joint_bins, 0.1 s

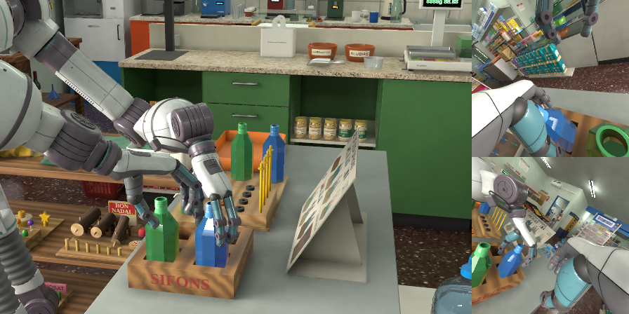R joints 41 105 -64 129 2 -9 83, 481 -446 255, 30 10 -95, 89 32 32, 49, tips 22 23 153, 30 93 154, 6 93 154. L joints 55 6 -65 95 36 -71 12, 568 -280 139, 0 1 -100, -52 86 1, 86, tips 22 -4 154, 34 -111 155, 10 -111 155. Torso joints 554. Camera 538 -1571 743, 6 95 -32, 100 -6 1

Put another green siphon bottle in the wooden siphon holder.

128 128 128 128 128 128 128 106 128 128 128 128 128 128 128 128 128 132 128 131 133 132 121 129 186 128 128 128 128 128 128 128 128 128 128
